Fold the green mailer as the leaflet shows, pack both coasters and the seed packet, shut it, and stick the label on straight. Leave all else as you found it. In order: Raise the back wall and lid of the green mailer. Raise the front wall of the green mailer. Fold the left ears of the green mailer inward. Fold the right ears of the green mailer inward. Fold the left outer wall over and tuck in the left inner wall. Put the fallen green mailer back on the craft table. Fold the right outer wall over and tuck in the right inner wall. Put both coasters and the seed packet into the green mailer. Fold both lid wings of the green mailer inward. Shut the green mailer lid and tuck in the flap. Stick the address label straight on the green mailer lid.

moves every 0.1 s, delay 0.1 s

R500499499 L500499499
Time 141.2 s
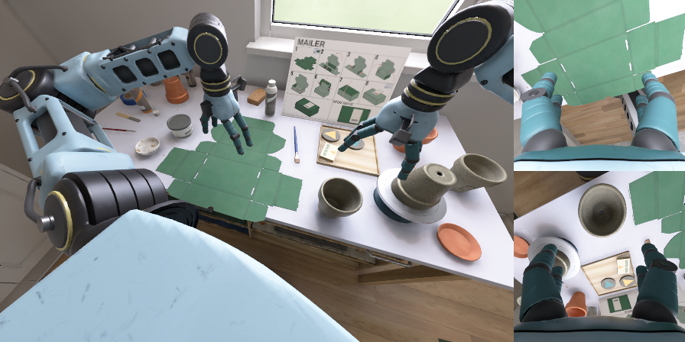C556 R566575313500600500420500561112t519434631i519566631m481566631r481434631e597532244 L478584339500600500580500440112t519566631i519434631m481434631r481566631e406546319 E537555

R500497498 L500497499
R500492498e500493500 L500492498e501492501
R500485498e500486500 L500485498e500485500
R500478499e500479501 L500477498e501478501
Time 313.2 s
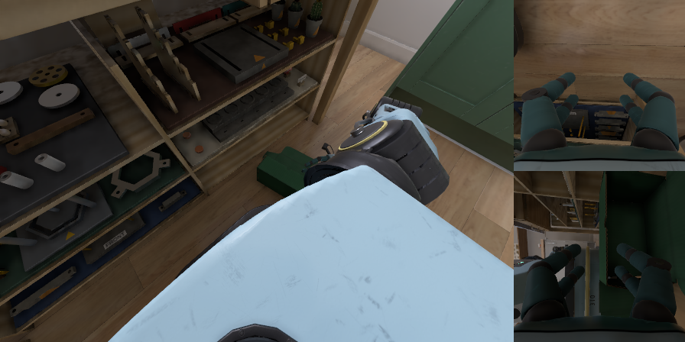C563 R550655330406511467507599512049t518467631i519532631m481532631r481468631e577581324 L388621179499600510425506434065t518540631i519459631m481459631r481540631e440526134 E458562

R483506496497499502500
R480504493498500501500
R480503493498500501500
R479502493
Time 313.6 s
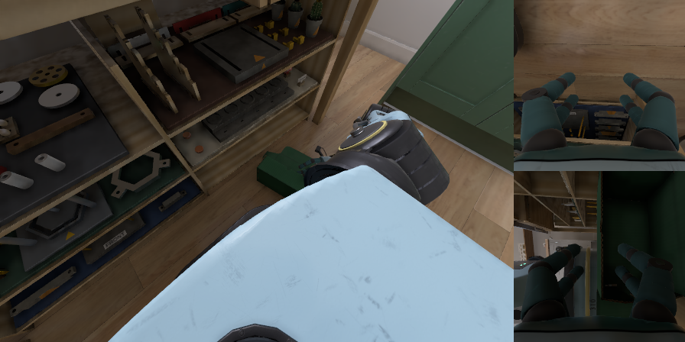C563 R544656329406508466505600508050t518467631i519533631m481532631r481467631e575582325 L388621179499600510425506434065t518540631i519459631m481459631r481540631e440526134 E458562

R480502492498500501500
R479502492
R481502493498500501500
R488501496
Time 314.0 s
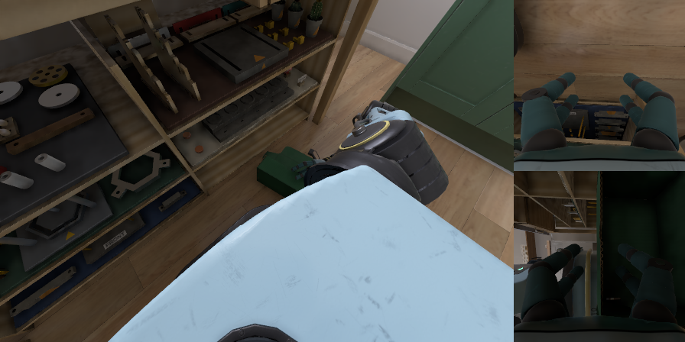C563 R536657326406506466504600506050t518467631i519533631m481532631r481467631e575581326 L388621179499600510425506434065t518540631i519459631m481459631r481540631e440526134 E458562

hold
hold
R499500500t500505500i500495500m500495500r500505500
hold
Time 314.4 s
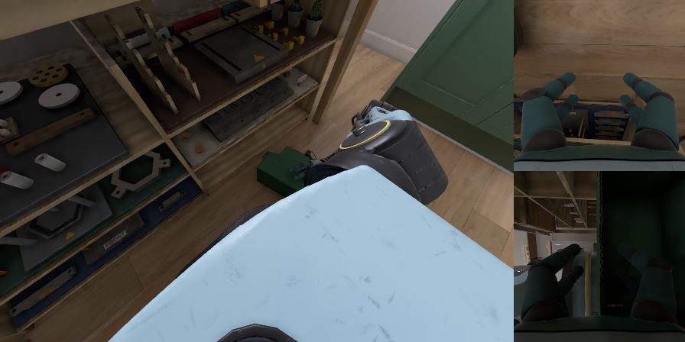C563 R535657325406505466504600506049t518468631i519532631m481532631r481468631e574581326 L388621179499600510425506434065t518540631i519459631m481459631r481540631e440526134 E458562

Rt500505500i500495500r500505500
Rt500505500i500495500m500495500r500505500
Rt500505500i500495500m500496500r500505500
Rt500505500i500495500m500495500r500505500
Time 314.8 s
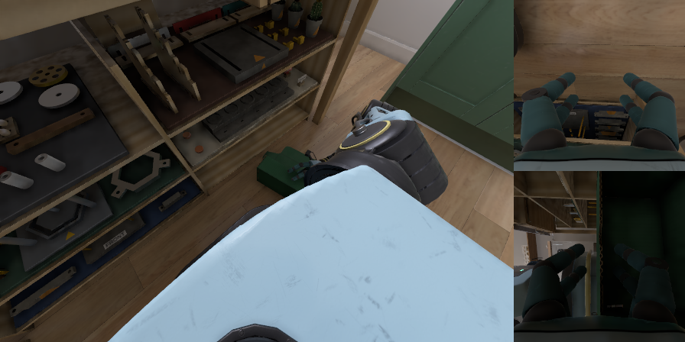C563 R535657325406505466504600506036t518474631i519526631m481526631r481474631e574581326 L388621179499600510425506434065t518540631i519459631m481459631r481540631e440526134 E458562

Rt500505500i500495500m500496500r500505500
Rt500505500i500495500m500496500r500505500
Rt500505500i500495500m500496500r500505500
Rt500505500i500495500m500496500r500505500
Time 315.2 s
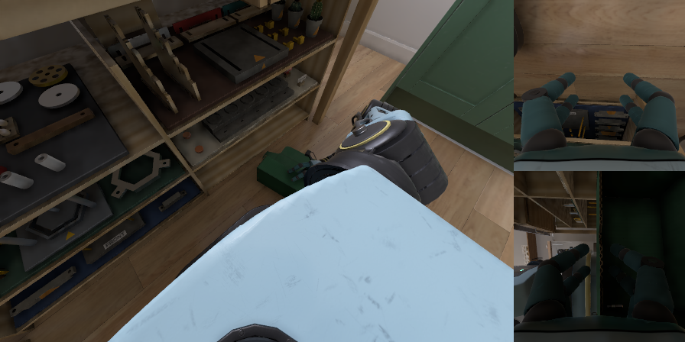C563 R535657325406506466504600506024t518480631i519521631m481522631r481480631e574581326 L388621179499600510425506434065t518540631i519459631m481459631r481540631e440526134 E458562

Rt500505500i500495500m500496500r500505500
Rt500505500i500495500m500496500r500505500
Rt500505500i500495500m500496500r500505500
Rt500505500i500495500m500496500r500505500
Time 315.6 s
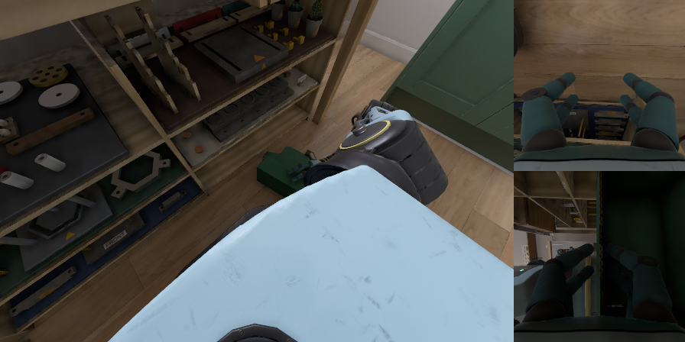C563 R535657325406506466504600506013t518486631i519515631m481517631r481485631e574581326 L388621179499600510425506434065t518540631i519459631m481459631r481540631e440526134 E458562

Rt500505500i500495500m500496500r500505500
Rt500505500i500495500m500496500r500505500
Rt500505500i500495500m500501500r500505500
Rt500505500i500495500r500501500
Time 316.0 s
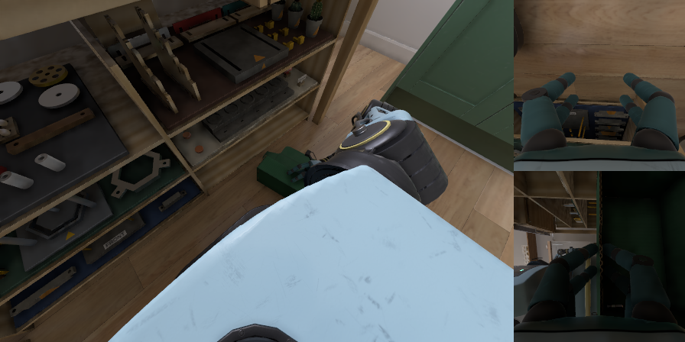C563 R535657325406505466504600506002t518492632i519510631m481513631r481490632e574581326 L388622179499600510425506434065t518540631i519459631m481459631r481540631e440526134 E458562

Rt500500499i500495500
Rt500506497i500492497m500492498r500510496
Rt500516491i500478487m500477489r500524486
Rt500524485i500468476m500466479r500535476
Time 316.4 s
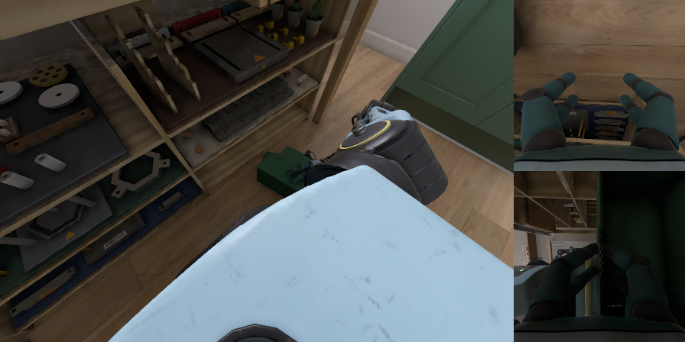C563 R535657325406505466504600506000t518494631i519508631m481508629r481492631e575581326 L388622179499600510425506434065t518540631i519459631m481459631r481540631e440526134 E458562

Rt500525484i500465473m500471480r500536474
Rm500474482r500535475
hold
Rt500523485
Rt500523486
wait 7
R502490499
R504479496
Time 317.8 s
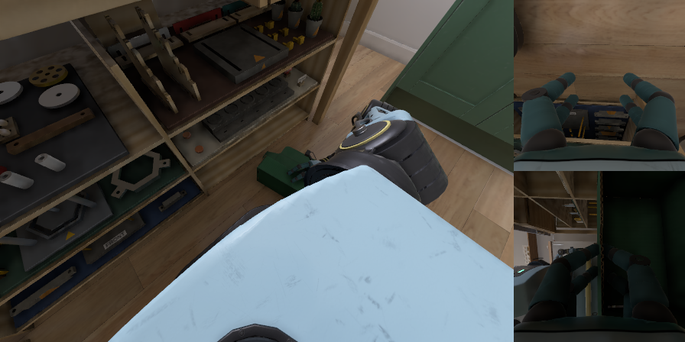C563 R535657325406505466504600505000t519495630i519507631m481506628r481493630e575580326 L388622179499600510425506434065t518540631i519459631m481459631r481540631e440526134 E458562

R511476492
R518481487
R524489483
R526494482i500465472m500473482r500533476
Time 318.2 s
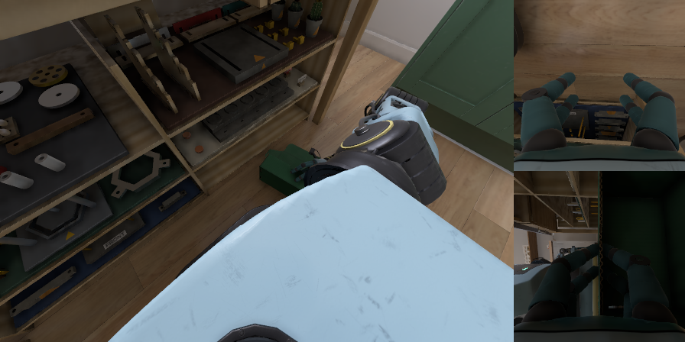C563 R539650322406506467504600506000t518495630i519507631m481506628r481494630e581572326 L388621179499600510425506434065t518540631i519459631m481459631r481540631e440526134 E458562

R527497481
R527498482
R527498481
R527498481
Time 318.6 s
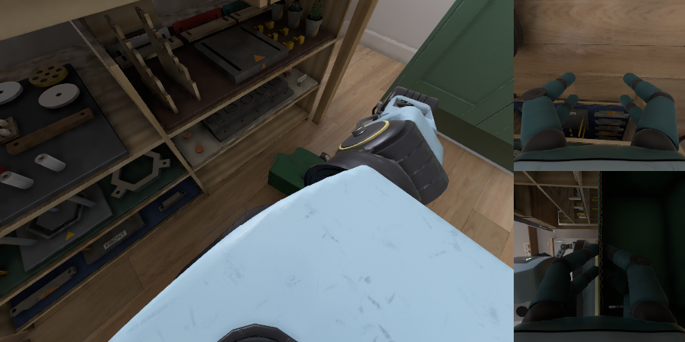C563 R549649315406506467504600506000t518495630i519507631m481506628r481494630e583572324 L388621179499600510425506434065t518540631i519459631m481459631r481540631e440526134 E458562

R527498481
R527498481
R527498481
R527498481
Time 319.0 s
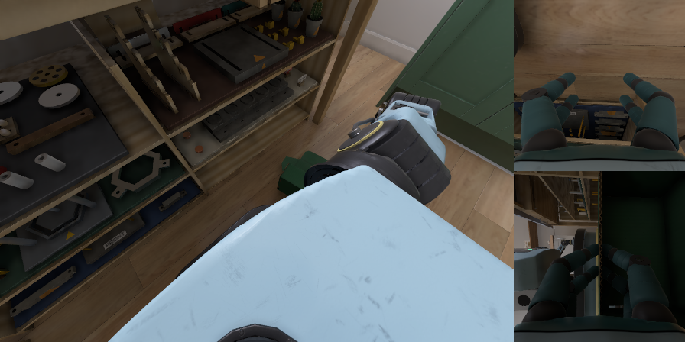C563 R559648308406506467504600506000t518495630i519507631m481506628r481494630e584574322 L388621179499600510425506434065t518540631i519459631m481459631r481540631e440526134 E458562

R527498482
R525498482
R517498488
R508499494
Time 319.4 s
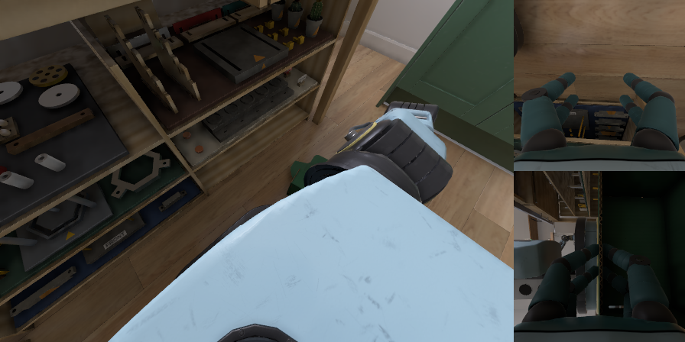C563 R568647302406506466504600506000t518495630i519507631m481506628r481494630e585577319 L388621179499600510425506434065t518540631i519459631m481459631r481540631e440526134 E458562

hold
hold
hold
hold
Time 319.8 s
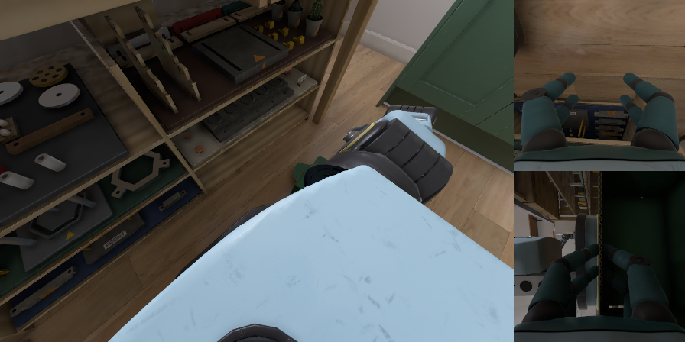C563 R569647301406505466504600506000t518495630i519507631m481506628r481494630e585577319 L388621179499600510425506434065t518540631i519459631m481459631r481540631e440526134 E458562

hold
hold
Rt500522487r500533477
R500500500
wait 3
R500497500e500498499 L500497500e500498500
R500493500e500494499 L500494500e500494500
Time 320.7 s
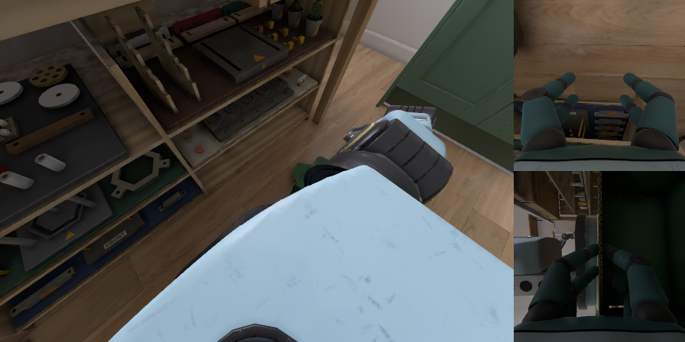C563 R569647301406505466504600506000t518495630i519507631m481506628r481494630e585577319 L388621179499600510425506434065t518540631i519459631m481459631r481540631e440526134 E458562

R500489500e500490499 L500490500e500489500
R500486500e500487499 L500486500e500486500
R500482500e500483500 L500482500e500482500
R500478500e500479500 L500478500e500478500
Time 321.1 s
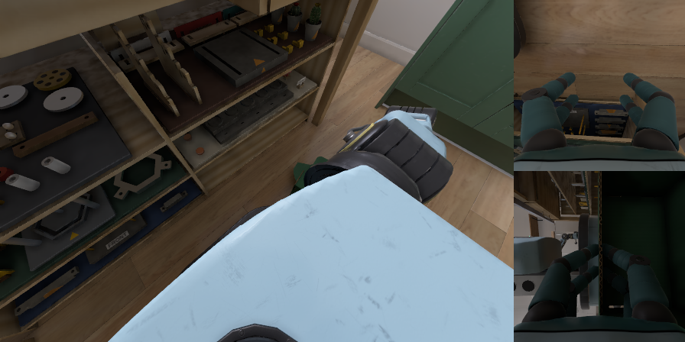C563 R569648301406505466504600506000t518495630i519507631m481506628r481494630e585576319 L388622179499600510425506434065t518540631i519459631m481459631r481540631e440526134 E458562

R500474500i500464471m500473481e500475500 L500475500e500475500
R500471500e501471501 L500472500e501473500
R500468500e502468502 L500469500e503472500
R500468500e502468502 L499469500e503472500
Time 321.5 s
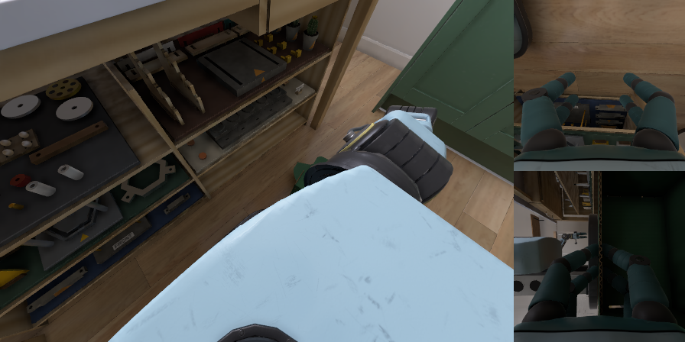C563 R569647301406505466504600506000t518495630i519507630m481506628r481494630e586575319 L388621179499600510425506434065t518540631i519459631m481459631r481540631e440525134 E458562

R500472500e501472500 L499472500e501473500
R500474500e500474500 L499474500e500474500
R500474500e500475500 L500475500e501474500
R500474500e500474500 L500474499e501474500
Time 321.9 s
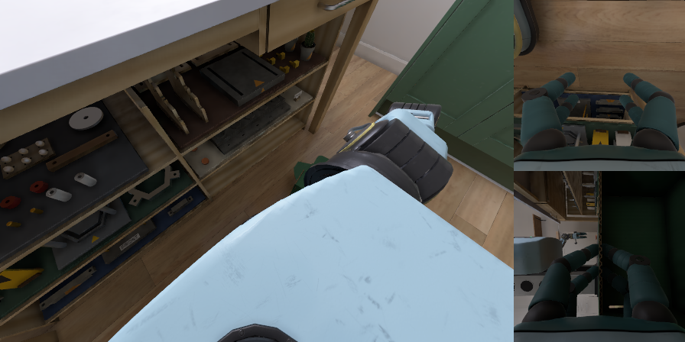C563 R570646301406505466504600506000t518495630i519507630m481506628r481494630e586574319 L388620179499600510425506434065t518540631i519459631m481459631r481540631e440525134 E458562

R500474500e500475500 L500474499e501474500
R500475500e500476499 L500476500e499475500
R500475500e500476499 L500476500e499474500
R500474500e500474500 L500474500e500474500
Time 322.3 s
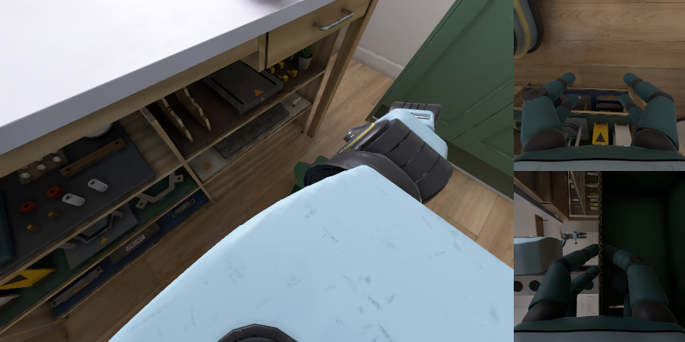C563 R570646301406505466504600506000t518495630i519507630m481506628r481494630e586574319 L388620179499600510425506434065t518540631i519459631m481459631r481540631e440525134 E458562

R500474500e500475500 L500474500e500474500
R500473500e500474500 L500474500e500474500
R500473500e500473500 L500474500e500473500
R499474500e500474500 L499474500e500474500
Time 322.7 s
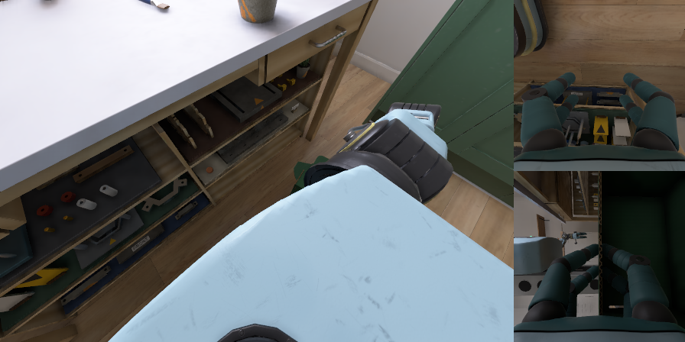C563 R570646301406505466504600506000t518495630i519507630m481506628r481494630e586574319 L388620179499600510425506434065t518540631i519459631m481459631r481540631e440525134 E458562

R499473500e500474500 L499474500e500474500
R500474500e500475500 L500475500e500474500
R500473500e501474500 L500474500e501474500
R500475500e500475500 L500475500e500475500
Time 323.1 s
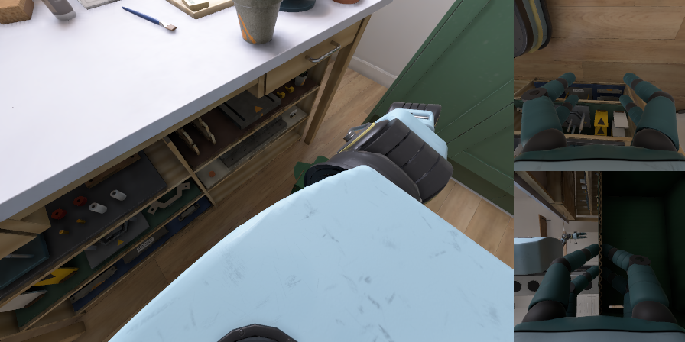C563 R569646301406505466504600506000t518495630i519507630m481506628r481494630e586574319 L388620179499600510425506434065t518540631i519459631m481459631r481540631e440525134 E458562

R500475500e500476500 L500475500e500475500
R500474500e500475500 L500475500e500475500
R500473500e500474500 L500474500e500474500
R500473500e500473500 L500473500e500473500
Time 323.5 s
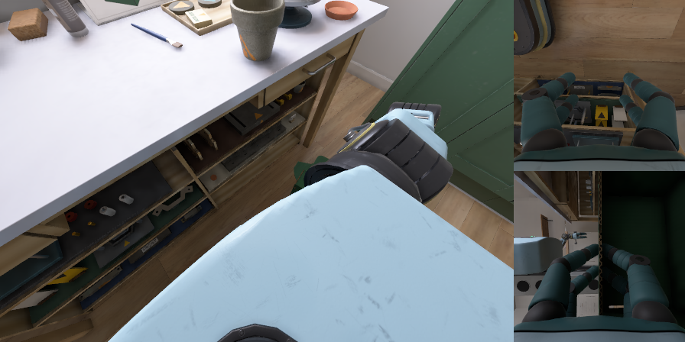C563 R569646301406505466504600506000t518495630i519507630m481506628r481494630e586574319 L388620179499600510425506434065t518540631i519459631m481459631r481540631e441525133 E458562

R500473500e500474500 L499473500e500473500
R500474500e500474500 L499474500e500474500
R500475500e500476499 L500476500e499475500
R500475500t500521488i500464470r500532477e500475499 L500475500e500474500
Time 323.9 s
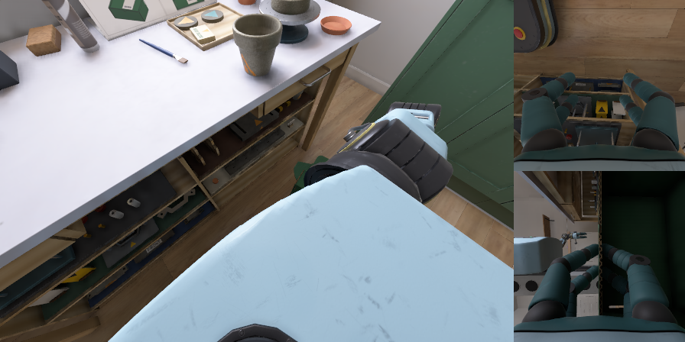C563 R570646301406506466504600506000t518495630i519507630m481506628r481494630e586574319 L388620179499600510425506434065t518540631i519459631m481459631r481540631e440525134 E458562

R500473500e500474500 L500474500e500474500
R499473499e500473500 L500473500e500473500
R499473500e500474500 L500474500e500473500
R500472500e500473500 L500473500e500473500
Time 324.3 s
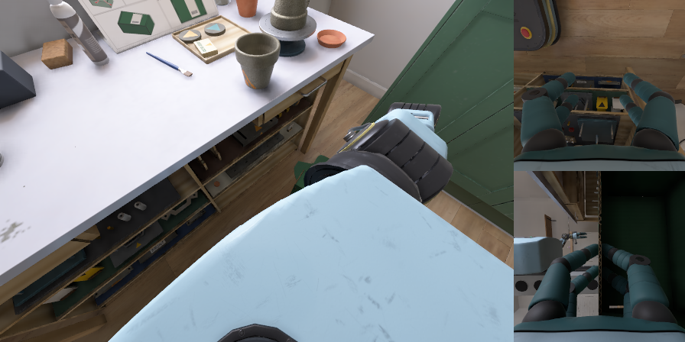C563 R569646301406505466504600506000t518494630i519507630m481506628r481494630e586574319 L388620179499600510425506434065t518540631i519459631m481459631r481540631e440525134 E458562

R500473500e500474500 L500474500e500473500
R500473500e501473500 L499473500e500473500
R500475500e500476499 L499475499e500474500
R500476500e499477499 L499477499e499475500
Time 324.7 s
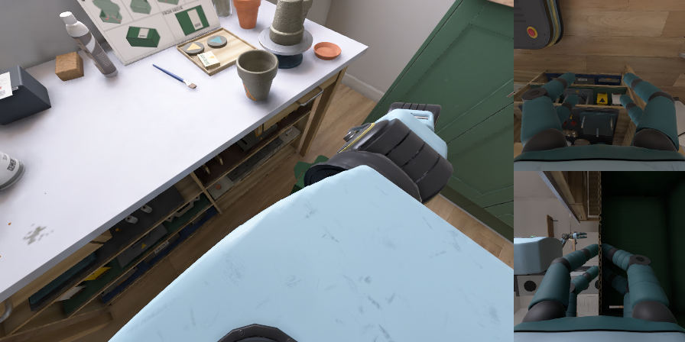C563 R569646301406505466504600506000t518494630i519506630m481506628r481494630e586574319 L388620179499600510425506434065t518540631i519459631m481459631r481540631e440525134 E458562

R500479500e498481498 L500480500e497476500
R499482500e498484498 L500483500e497479500
R500486500e499488499 L500486500e499484500
R500490500e500491500 L500490500e500490500
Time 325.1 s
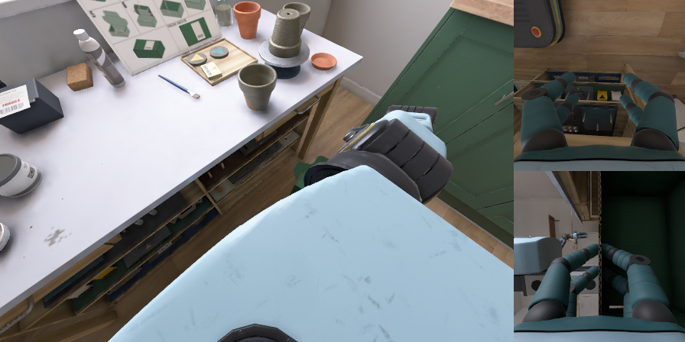C563 R569648301406505466504600506000t518494630i519506630m481506628r481494630e585577319 L388622179499600510425506434065t518540631i519459631m481459631r481540631e439526134 E458562

Re501495500 Le501495500
hold
L500499500
hold
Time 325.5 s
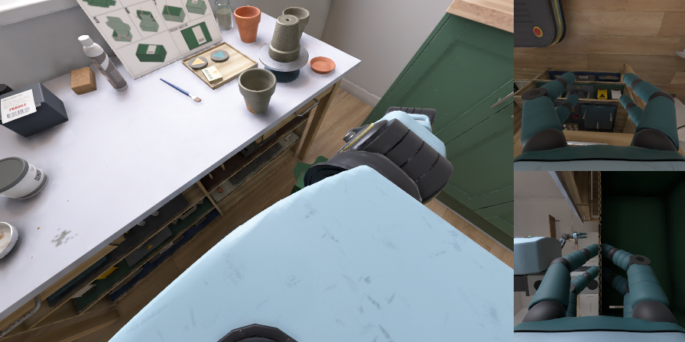C563 R570648301406505466504600506000t518494630i519506630m481506628r481494630e585577319 L388622179499600510425506434065t518540631i519459631m481459631r481540631e439527134 E458562

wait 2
R500497500 L500498500
R500494500e500494500 L500495500e500494500
R500489500e500489500 L500489500e500489500
R499483500e499484500 L499484500e499482500
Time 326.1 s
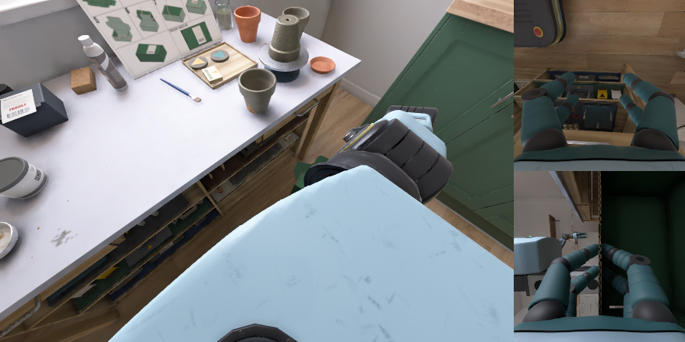C563 R570647301406505466504600506000t518494630i519506630m481506628r481494630e586576319 L388621179499600510425506434065t518540631i519459631m481459631r481540631e440526134 E458562

R499478500e500478500 L499478500e500478500
R499472500e501473501 L500473500e501475500
R500468500e502468502 L500469500e503472500
R500468500e502468502 L500469500e503472500
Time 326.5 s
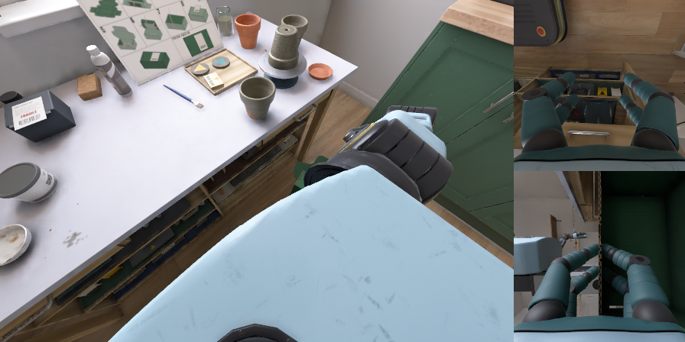C563 R569647301406505466504600506000t518494630i519506630m481506628r481494630e586575319 L388621179499600510425506434065t518540631i519459631m481459631r481540631e440525134 E458562

R500472500e501472500 L499472500e501473500
R500473499e501473500 L499473500e501474500
R500475499e500476500 L499475500e500475500
R500474500i500464469r500532478e500475500 L500475499e501475500
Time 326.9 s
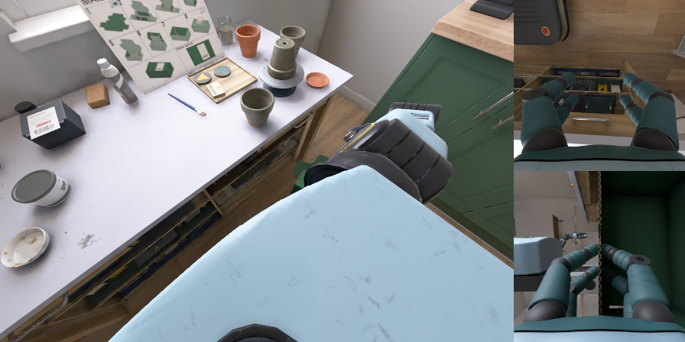C563 R569646301406505466504600506000t518494630i519506630m481506628r481494630e586574319 L388620179499600510425506434065t518540631i519459631m481459631r481540631e440525134 E458562

R500474500e500475500 L500475499e500474500
R500473500e500474500 L500474500e501474500
R500475500e500476500 L500475500e500474500
R500475500e500475500 L500475500e500475500
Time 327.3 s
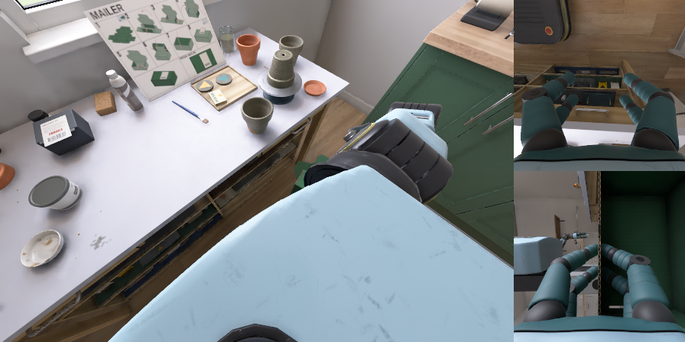C563 R570646301406505466504600506000t518494630i519506630m481506628r481494630e586574319 L388620179499600510425506434065t518540631i519459631m481459631r481540631e440525134 E458562

R500476500e500477499 L500476500e499475500
R500474500e500474500 L499474500e500474500
R499474500e500474500 L499475500e500475500
R499474500e500475500 L500475500e500475500
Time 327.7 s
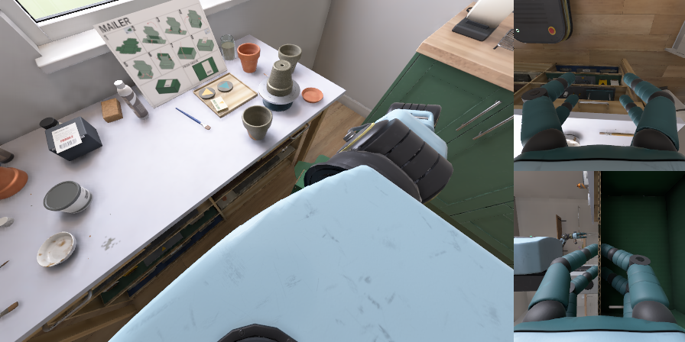C563 R570646301406506466504600506000t518494630i519506630m481506628r481494630e586574319 L388620179499600510425506434065t518540631i519459631m481459631r481540631e440525134 E458562

R500474500e500475499 L500475500e500474500
R500474500e500474500 L500474500e500473500
R500474500e500474500 L499474500e500474500
R499474500e500475500 L499475500e500475500
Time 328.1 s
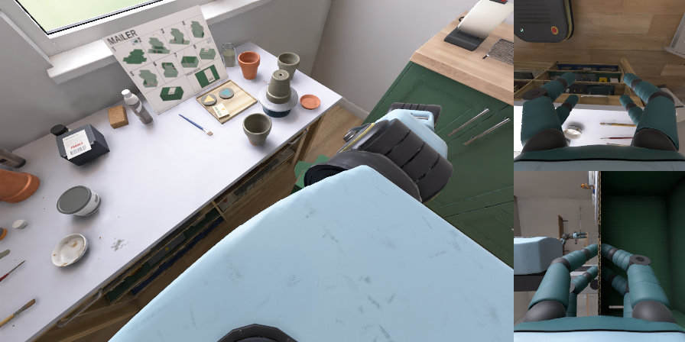C563 R569646301406505466504600506000t518494630i519506630m481506628r481494630e586574319 L388620179499600510425506434065t518540631i519459631m481459631r481540631e440525134 E458562

R500476499e499477499 L500477500e499475500
R500479499e498481498 L500480499e497475500
R500484500e498486498 L500485499e497480500
R499490500e499491499 L500490500e498488500
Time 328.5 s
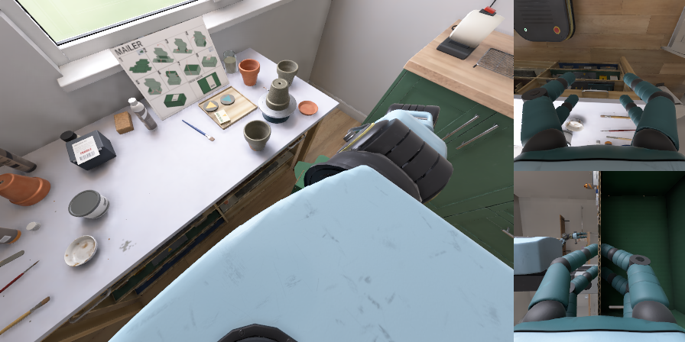C563 R570647301406505466504600506000t518494630i519506630m481506628r481494630e585576319 L388621179499600510425505434065t518540631i519459631m481459631r481540631e440526134 E458562

Re500496500 L500496500
hold
hold
E501500
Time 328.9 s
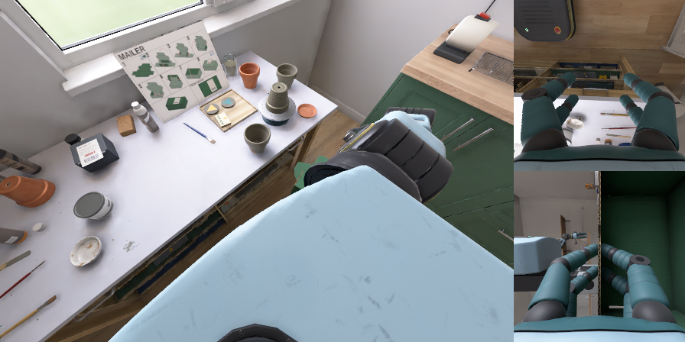C563 R569648301406505466504600506000t518494630i519506630m481506628r481494630e585578319 L388622179499600510425506434065t518540631i519459631m481459631r481540631e439527133 E458562

E515499
E544497
E578495
E605494
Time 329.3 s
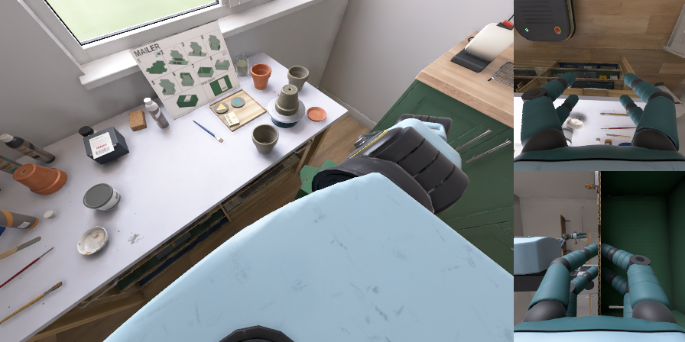C562 R579648289402505481505600505000t518494630i519506630m481506628r481494630e597578304 L381622196500600510416506446065t518540631i519459631m481459631r481540631e425527144 E467561

E619493
E615494
E594495
Rt500521488i500465469 E559497
